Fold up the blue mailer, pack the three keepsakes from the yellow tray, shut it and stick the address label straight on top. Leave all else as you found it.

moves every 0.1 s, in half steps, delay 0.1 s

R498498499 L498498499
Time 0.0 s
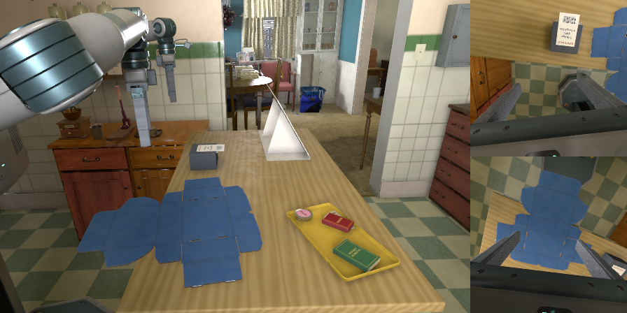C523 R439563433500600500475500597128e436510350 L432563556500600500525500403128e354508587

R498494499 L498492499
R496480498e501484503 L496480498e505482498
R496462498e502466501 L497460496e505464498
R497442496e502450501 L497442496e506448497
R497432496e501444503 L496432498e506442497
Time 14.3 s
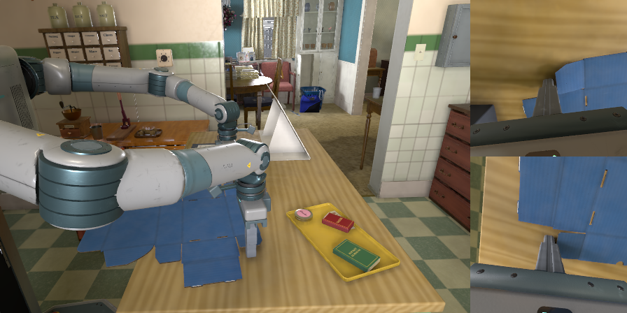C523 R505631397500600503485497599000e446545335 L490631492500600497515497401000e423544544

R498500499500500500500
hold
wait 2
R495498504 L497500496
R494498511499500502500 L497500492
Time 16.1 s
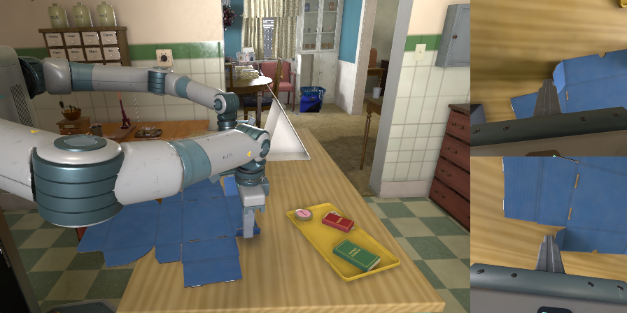C523 R503622406497599515485485598000e447543335 L491622483502599485515485402000e423542545

R488494562515500501500 L507494438486500497500
R487504559515500501500 L506504440483500498500
R489514555517500502500 L505514446483500498500
R491522552517500502500 L505524451483500498500
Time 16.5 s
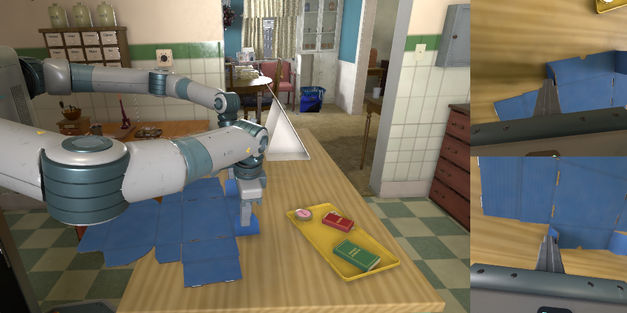C523 R501620416496597523485477596000e447544337 L493621473504597477515477404000e424544542

R491532543517500502500 L504532457484500496500e502532483
R492538537514500503500 L502538465486500497500
R492538528512500502500 L502538474486500497500
R494536520511500501500 L500536482488500498500
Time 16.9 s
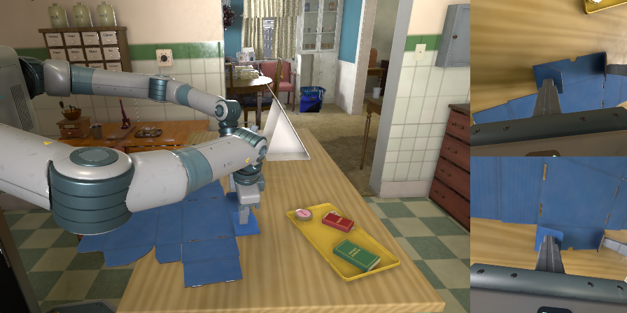C523 R500625424495595532486468594000e447550339 L494625466505595468514468406000e425549540

R496528512509500500500 L499528488
R497514505 L498512495495500497500
R498478499 L497478501
R498444490500500500500e507468495 L495444509500500500500
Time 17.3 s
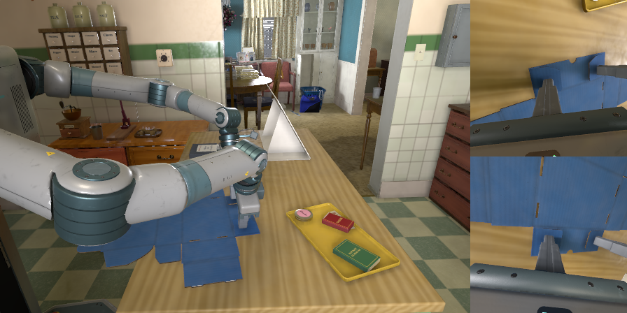C523 R500629426494593537486463592000e446554339 L494630463506593463514463408000e424553540

R503410468491500500500 L494412533510500503500
R503398438481500497500 L484398561519500503500
R492414408473500495500 L465416588527500505500
R479444385469500495500 L444444604531500505500e480436551
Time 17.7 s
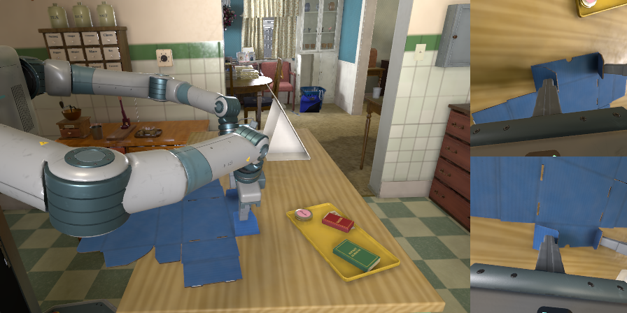C523 R501619422495594534486466593000e447546336 L494619467505594467514466407000e423546543

R454478381468500497500 L420478601531500505500e473452556
R431504390471500496500 L399504585529500506500
R406522412477500497500e463490429 L382524558522500505500
R388532433483500498500e461500432 L372534533516500504500
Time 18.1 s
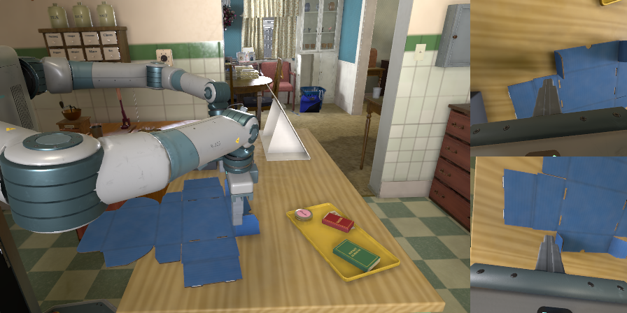C523 R495613404498598517485483597000e443539326 L483613483503598483515483403000e419537553

R376538449487500500500e462506439 L366538514512500502500
R372540456490500502500e462510444 L365540504510500503500
R373540458491500500500 L366540502510500503500
R376536460491500500500 L371538500510500503500
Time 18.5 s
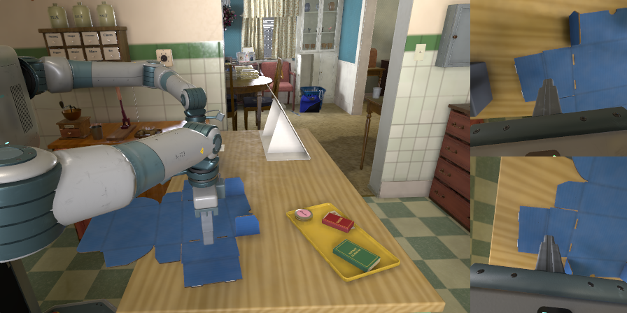C523 R476619394499600508485492599000e436539314 L462619487502600491515491402000e412538562

R393532467 L387532500
R414524475495500502500 L410524500505500503500
R445514485 L444516500
L470508500
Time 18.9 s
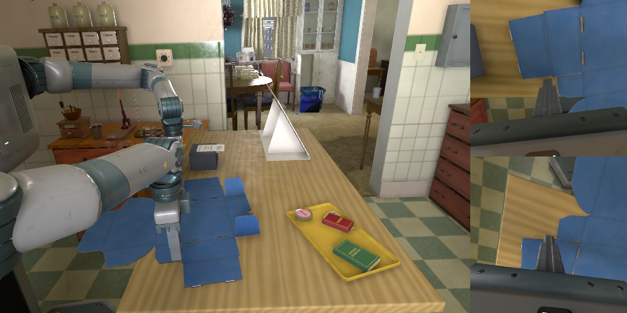C523 R459624388500600505485495599000e430542306 L443625487502600496515496401000e408542566

hold
hold
L497498501
hold
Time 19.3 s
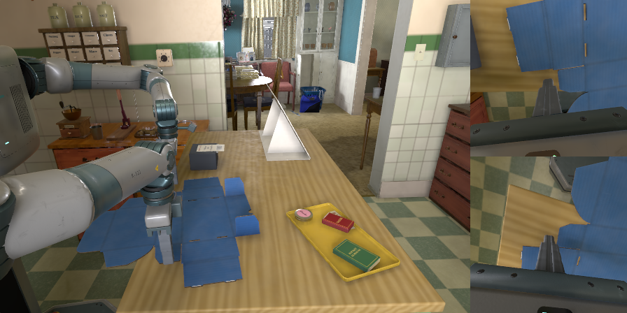C523 R455626387499600504485496599000e429542305 L440626487501600497515497401000e407542566

hold
R499518502495498497500 L497516496504500500500
R497534505490498497500 L495530493508500502500e520514474
R496538512488498496500 L496534487510500503500e529510466
R496526516488498496500 L499524484511500501500e531508462
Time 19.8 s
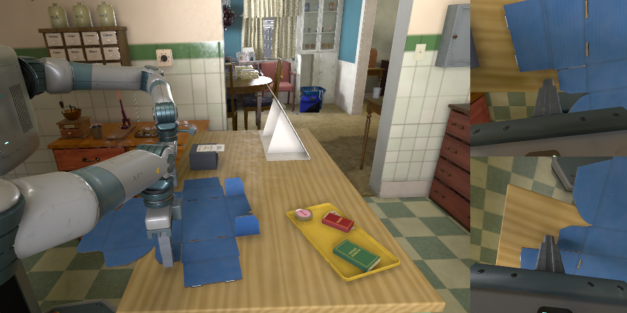C523 R455629387500600501485499599000e430543307 L440629487500600499515499401000e408543565

R496514516490500497500 L501514485511500501500
R494506515492500498500 L499506484
R495502513 L499502488504500500500
R495500513 L498500490
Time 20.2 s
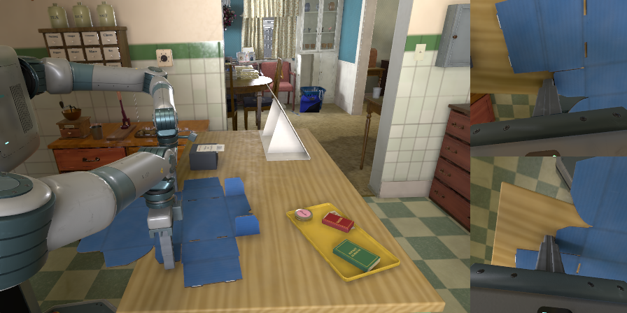C523 R455632390501600495484505599000e433545312 L440632484499600504515504401000e413544559

R497498510 L499498493
R496496507 L499496493502500501500
R496494507498500499500 L499494493
R498490508 L500490491502500501500
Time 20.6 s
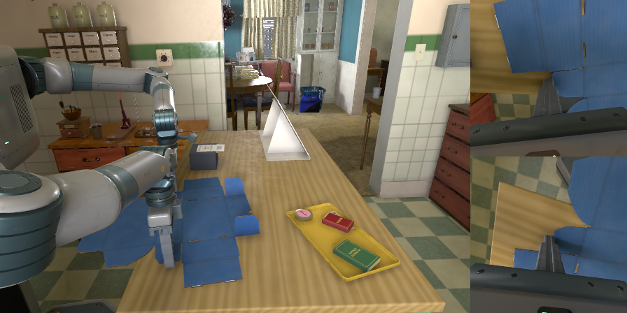C523 R455632391501600494484506599000e435546314 L440632483499600506516506401000e414545558

R497486510497500501500 L500488491503502499500
R497482510497500501500 L499484493503502499500
R496478512496498500500 L498480490503500499500
R496476512496498498500 L498476490504500500500
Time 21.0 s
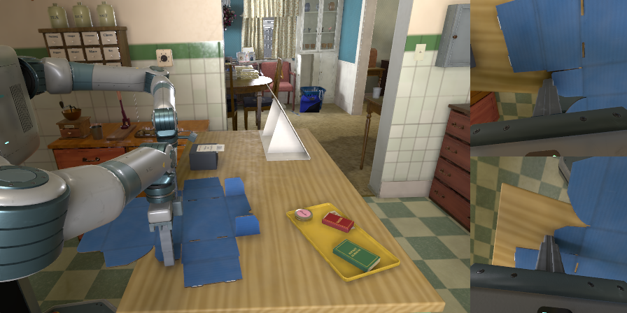C523 R455630391501600491485509598000e436545316 L440630483499600509515509402000e416543556

R495474513494498499500 L499474488504500500500
R494474515494500499500 L500474487506500501500
R495474518494500499500 L501474485506500501500
R495474518494500499500 L500474482506500501500
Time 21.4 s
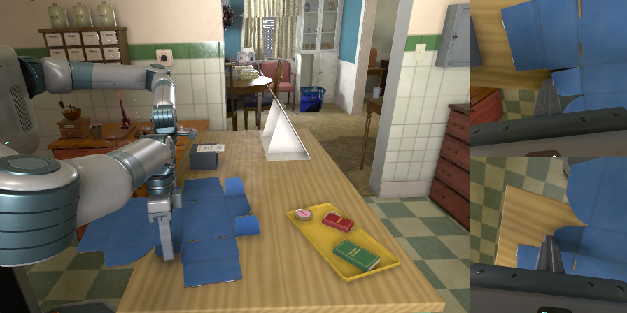C523 R454626392502599486484514598000e438543319 L440626482498599514516514402000e418541553

R496474521494500499500e521480529 L501474480506502501500
R495478518e517482527 L500478482
R497490510e507490508 L498490490
R498504499506500501500e492506489 L497504501494500499500
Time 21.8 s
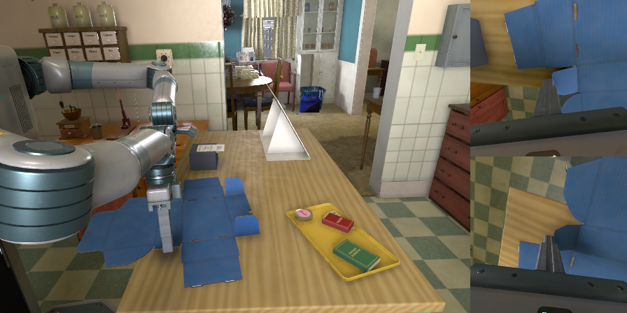C523 R454622393503598481485519597000e441540323 L441622481497598519515519403000e421538548

R500518491511500501500e482512470 L495518509489500499500
R500526487515500501500 L494528515483500498500
R500530482525500504500 L494532520475500496500
R501530480531500505500 L495532522469500495500
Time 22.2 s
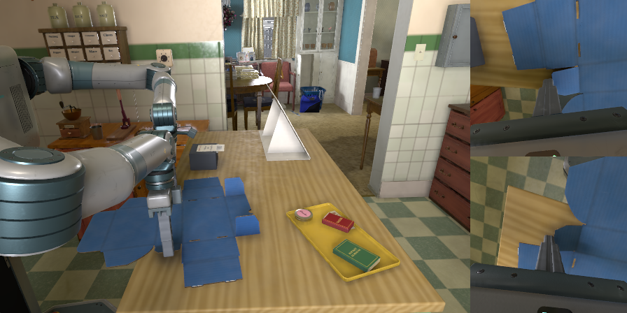C523 R455625392502599486485514598000e439541320 L440625482498599513515513402000e419540552

R500532482529500504500 L494532520471500494500
R500530487521500502500 L495530513478500495500
R499522493 L497522505
L499512502
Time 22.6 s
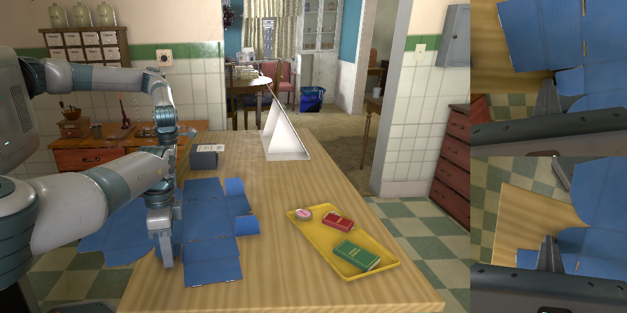C523 R455631389500600501484499599000e432544309 L440631485500600498515498401000e410545563

hold
hold
R497500501
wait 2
R496498507502500501500 L499500497
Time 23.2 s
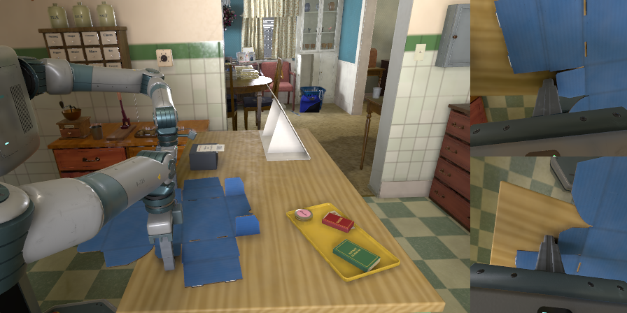C523 R455632389500600503484497599000e430545308 L440632485501600497515497401000e409546564

R495498513 L500500491e509496491
R496498516 L500500487
R496496516502500501500 L501498485
R496490512506500501500 L499492488496500500500
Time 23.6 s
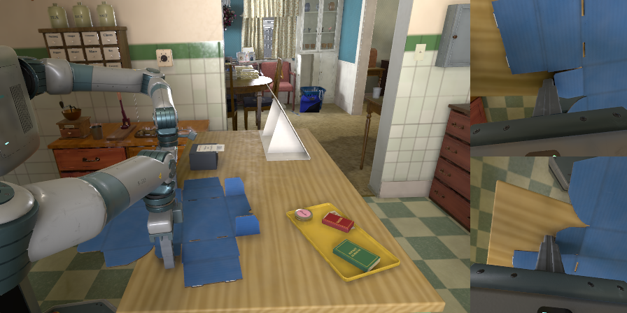C523 R455632391499600503484496599000e431546309 L440632483501600497515497401000e409546563

R496482512511500501500 L498482490491500500500
R495472513511500501500 L499472488488500498500
R494462520511500501500 L500464482488500498500
R494458529512500502500 L502458474488500498500
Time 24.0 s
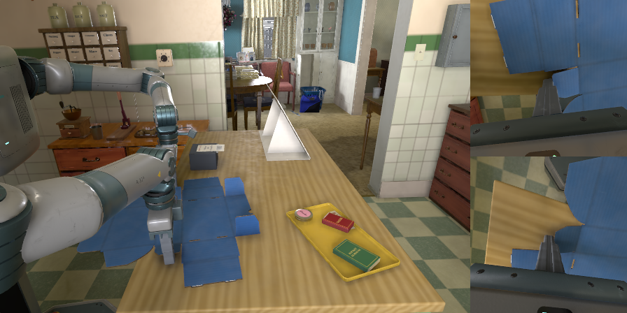C523 R454629392499600508485492598000e430545308 L440629482501600493515493401000e409545564

R492456537512500502500 L503456463488500498500
R491460547514500503500 L506458454486500497500
R489464555514500503500 L506464445486500497500
R488474562515500501500 L508476441486500497500
